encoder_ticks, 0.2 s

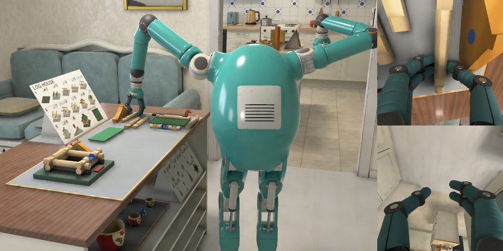R joints 117 111 -75 123 101 -92 -51, 405 -399 285, 27 -12 -95, 1 99 -12, 32, tips 0 -25 145, 12 24 147, -12 24 147. L joints -8 134 -35 106 -44 24 52, 299 601 29, 5 11 -99, 37 92 12, 20, tips 0 20 145, 12 -18 147, -12 -17 147. Torso joints 434. Base. Camera -1935 226 669, 95 4 -30, 4 -100 -1
3381,3315,1196,3453,3194,1003,1465,32,0,-25,145,12,24,147,-12,24,147,1959,3575,1651,3256,1552,2317,2637,20,0,20,145,12,-18,147,-12,-17,147,434,0,0,2048

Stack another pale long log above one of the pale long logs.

3381,3315,1196,3453,3194,1003,1466,32,0,-25,145,12,24,147,-12,24,147,1959,3575,1651,3255,1552,2318,2637,5,0,19,145,12,-14,147,-12,-15,147,434,0,0,2048
